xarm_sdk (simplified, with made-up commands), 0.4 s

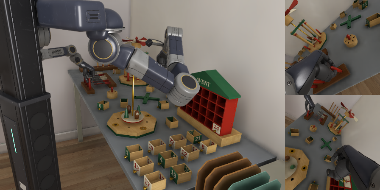R 483 -200 255, 0 0 -100, 71 71 0, 22, tips 15 21 124, 15 73 126, 7 43 74, -10 40 66, -21 39 59. L 517 372 88, 0 0 -100, -87 49 0, 1, tips 15 -35 124, 18 -57 125, 6 -44 68, -10 -40 61, -21 -40 55. Base. Camera -473 -745 568, 77 52 -37, 57 -82 4
right.set_servo_cartesian([483.0, -200.3, 255.1, -179.9, 0.3, 135.1])
right.set_gripper_position(197)
right.move_thumb(14.8, 20.8, 124.2)
right.move_index(15.0, 73.0, 125.6)
right.move_middle(6.5, 43.2, 73.8)
right.move_ring(-9.7, 40.2, 65.7)
right.move_little(-21.4, 38.8, 59.2)
left.set_servo_cartesian([516.9, 372.0, 87.6, 179.8, 0.1, -119.0])
left.set_gripper_position(6)
left.move_thumb(14.9, -34.7, 123.9)
left.move_index(17.5, -57.1, 125.1)
left.move_middle(6.4, -43.6, 68.4)
left.move_ring(-9.6, -40.0, 60.9)
left.move_little(-20.8, -39.9, 54.8)
base.move(0.0, 0.0, 0.0)

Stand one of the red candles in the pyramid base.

right.set_servo_cartesian([483.0, -200.2, 255.0, -180.0, 0.3, 135.1])
right.set_gripper_position(199)
right.move_thumb(14.9, 20.9, 124.2)
right.move_index(15.5, 72.9, 124.8)
right.move_middle(6.5, 43.3, 74.0)
right.move_ring(-9.8, 40.2, 65.4)
right.move_little(-21.2, 38.8, 59.3)
left.set_servo_cartesian([517.3, 372.0, 106.4, 179.8, 0.1, -119.0])
left.set_gripper_position(0)
left.move_thumb(17.8, -52.1, 117.8)
left.move_index(19.3, -40.3, 118.2)
left.move_middle(6.4, -43.7, 63.6)
left.move_ring(-9.6, -40.9, 57.3)
left.move_little(-21.0, -40.7, 52.2)
